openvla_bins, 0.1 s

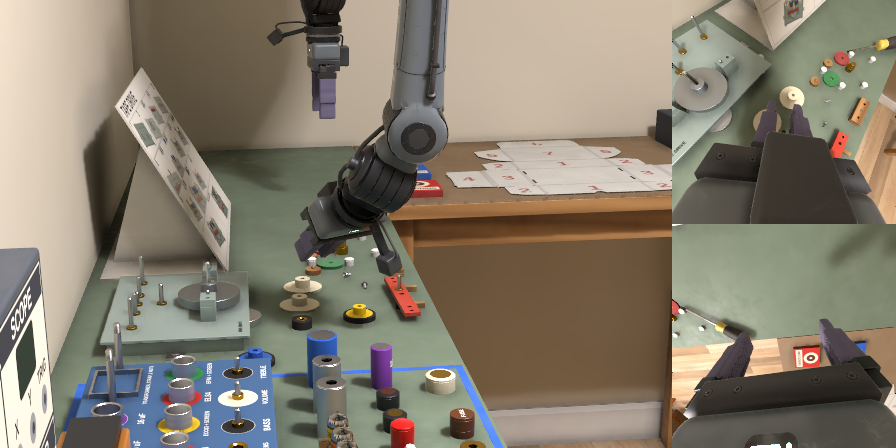R -23 -215 2038, 0 97 24, -14 -24 96, 94. L -31 32 1515, -42 42 80, 84 -16 53, 22. Base. Camera 526, -2 -96 -27

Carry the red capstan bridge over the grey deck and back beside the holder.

128 128 128 128 128 128 255 135 127 129 123 150 131 61 128 128 128
